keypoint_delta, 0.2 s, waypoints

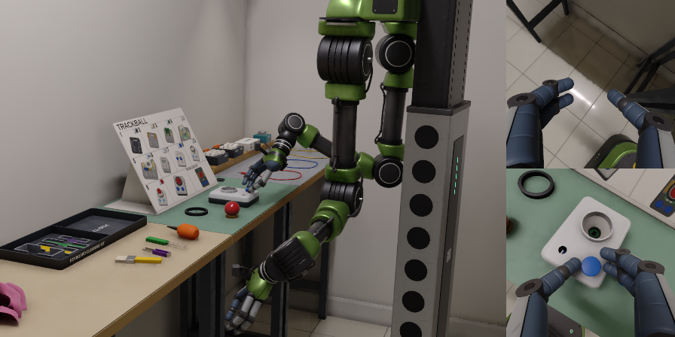R 2 524 2053, -65 76 1, -21 -19 96, 26, tips 0 -21 145, 12 21 146, -12 24 147. L -35 720 1484, -56 82 -11, -20 0 98, 44, tips 0 31 145, 12 -30 147, -12 -30 146. Base. Camera 1379, 1 22 98, 100 -2 0

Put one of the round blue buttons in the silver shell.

R500490501501501494500500507t500493502i500500500m500500500 L499500500500501505502501496t500500500i500500500m500500500 B501500500
